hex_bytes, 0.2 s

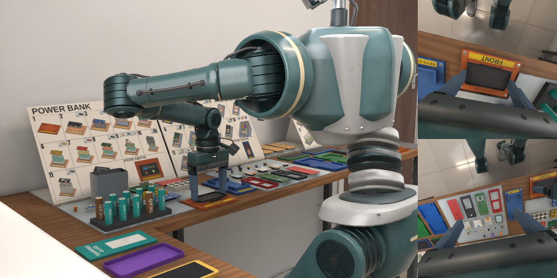R 196 186 1446, 0 100 0, -76 0 -65, 110. L -8 379 1280, 0 100 1, -76 0 -65, 90. Base. Camera 402, 0 17 98, 100 2 0

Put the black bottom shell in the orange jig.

8008008008008008000007FD7FD8278008008003E0800800800
